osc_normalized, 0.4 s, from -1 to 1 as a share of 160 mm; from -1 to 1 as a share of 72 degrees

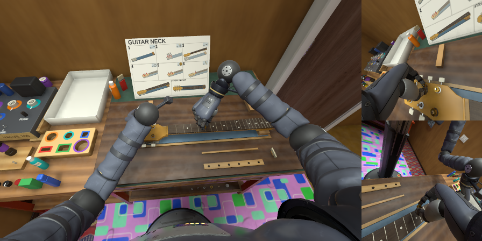R 452 -161 974, 0 0 -100, -58 81 0, 1, tips 17 35 124, 17 57 126, 7 45 63, -10 43 56, -22 42 51. L 525 92 923, 0 0 -100, -82 -57 0, 0, tips 16 -36 124, 16 -58 125, 7 -45 63, -10 -43 56, -22 -42 51. Base. Head -9 54. Camera 122 -12 1492, 58 -9 -81, -16 -99 0

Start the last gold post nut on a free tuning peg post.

[0.000, 0.000, 0.000, 0.000, 0.000, 0.000, 1.00, 0.000, 0.000, 0.000, 0.000, 0.000, 0.000, 0.000, 0.000, 0.000, 0.000, 0.000, 0.000, 0.000, 0.000, 0.000, 0.002, -0.002, -0.009, -0.003, 0.003, -0.421, 0.99, 0.000, 0.000, 0.000, 0.000, 0.000, 0.000, 0.000, 0.000, 0.000, 0.000, 0.000, 0.000, 0.000, 0.000, 0.000, 0.000, 0.000, 0.000, 0.000, 0.000]
